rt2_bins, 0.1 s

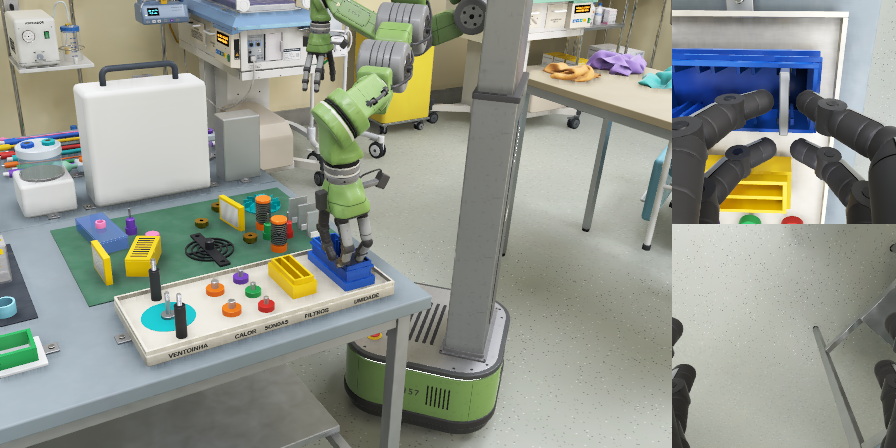R 443 -193 118, 0 0 -100, 1 100 0, 126, tips 18 -74 147, 18 74 147, -18 74 147, -18 -74 147. L 49 779 76, -4 -9 -100, -75 67 -3, 14, tips 19 15 147, 18 -15 147, -18 -13 146, -18 13 146. Base. Camera -262 1825 650, 27 -86 -43, -95 -31 3

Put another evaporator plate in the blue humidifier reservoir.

0 128 128 128 128 128 128 0 128 128 128 128 128 128 128 128 128 128 128 128 129 127 135 128 128 128 224 128 128 128 128 128 128 128 128 128 128 128 128 128 128 128
